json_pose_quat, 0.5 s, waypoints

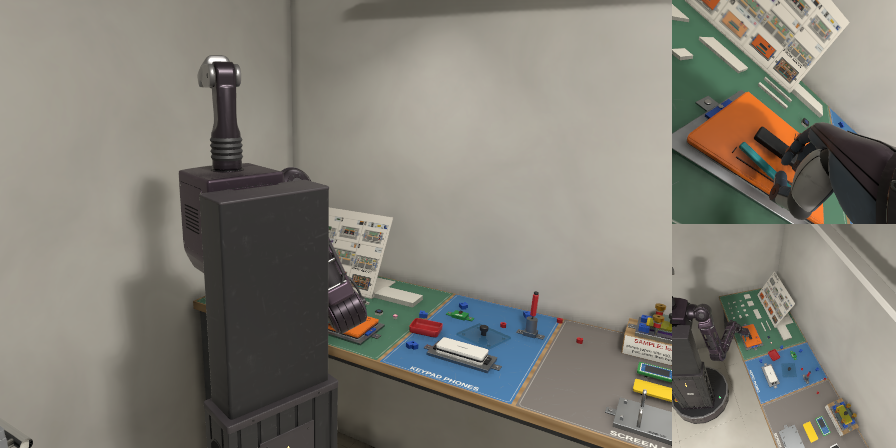R 223 -415 38, 0 -1 -100, 22 -98 1, 3, tips 15 29 90, 15 51 92, 6 36 62, -9 33 55, -18 33 49. Base. Camera -965 507 754, 76 -60 -27, -62 -79 1
{"arm": {"position": [0.223, -0.415, 0.038], "rotation": [0.003, 0.994, 0.111, -0.002], "gripper": 0.003, "thumb": [0.015, 0.029, 0.090], "index": [0.015, 0.051, 0.092], "middle": [0.006, 0.036, 0.062], "ring": [-0.009, 0.033, 0.055], "little": [-0.018, 0.033, 0.049]}, "base": [0.000, 0.000, 0.000]}

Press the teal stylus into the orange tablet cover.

{"arm": {"position": [0.224, -0.416, 0.035], "rotation": [0.002, 0.993, 0.115, -0.002], "gripper": 0.007, "thumb": [0.014, 0.025, 0.090], "index": [0.014, 0.053, 0.092], "ring": [-0.009, 0.033, 0.054], "little": [-0.017, 0.033, 0.049]}}
